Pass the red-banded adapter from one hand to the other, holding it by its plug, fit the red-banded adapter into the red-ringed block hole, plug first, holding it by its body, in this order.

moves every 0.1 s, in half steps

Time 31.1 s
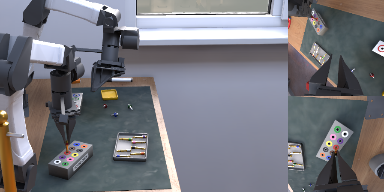C526 R445678535495600498404494471008 L459662594494583444473552581022

R498522498
R498520498
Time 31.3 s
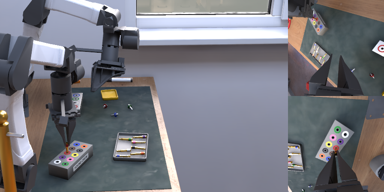C526 R445679535494600498404494471008 L459662594494583444473552581022

R496520497
R496520497
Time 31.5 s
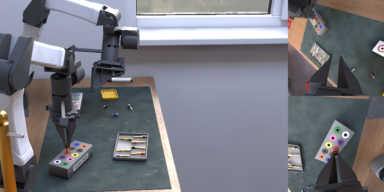C526 R445681535494600498404494471008 L459662594494583444473552581022

R496520497
R496520497
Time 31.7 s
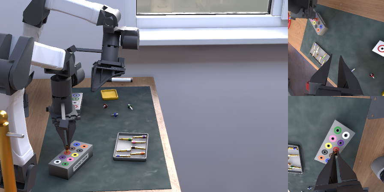C526 R445682535494600498404494471008 L459662594494583444473552581022

R496520497
R496520497
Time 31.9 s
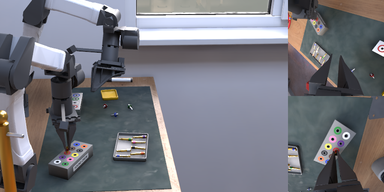C526 R445683535494600498404494471008 L459662594494583444473552581022

R496520497
hold
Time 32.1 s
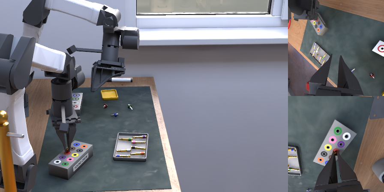C526 R445684535494600498404494471008 L459662594494583444473552581022

hold
R496510497498500502516
